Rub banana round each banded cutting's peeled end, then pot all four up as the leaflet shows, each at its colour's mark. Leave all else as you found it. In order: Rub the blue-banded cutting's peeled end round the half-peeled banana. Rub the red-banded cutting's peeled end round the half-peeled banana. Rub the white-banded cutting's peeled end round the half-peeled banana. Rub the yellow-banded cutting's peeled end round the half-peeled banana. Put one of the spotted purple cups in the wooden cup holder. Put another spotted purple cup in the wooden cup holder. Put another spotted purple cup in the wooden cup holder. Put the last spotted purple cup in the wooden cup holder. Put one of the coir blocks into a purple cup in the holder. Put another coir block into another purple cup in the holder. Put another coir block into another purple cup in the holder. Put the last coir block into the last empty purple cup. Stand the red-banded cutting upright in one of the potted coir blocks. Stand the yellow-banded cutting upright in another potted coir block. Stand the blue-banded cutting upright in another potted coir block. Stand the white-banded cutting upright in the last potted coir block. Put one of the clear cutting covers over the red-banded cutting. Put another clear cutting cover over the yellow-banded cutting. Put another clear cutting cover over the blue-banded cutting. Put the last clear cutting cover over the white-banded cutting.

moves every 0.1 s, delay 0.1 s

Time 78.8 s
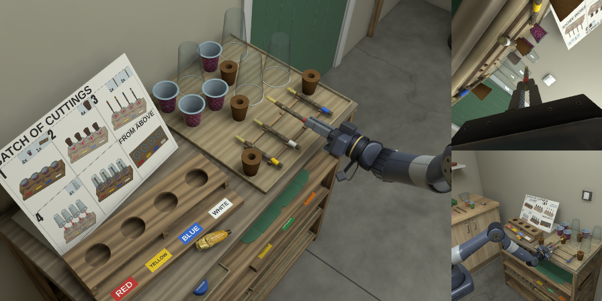C552 R556758479423503564438472427012e614691389

R512526526522500480500
R509540520509500492500
R506539510503501498500
R502528502501501499500
R500516499
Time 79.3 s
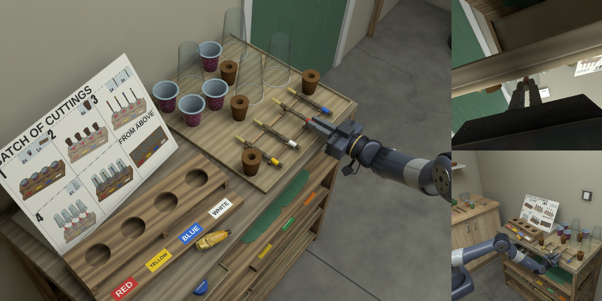C552 R560775488425504566434501424012e615708395

R500509499500500500515
R500503499500500500500
hold
hold
hold
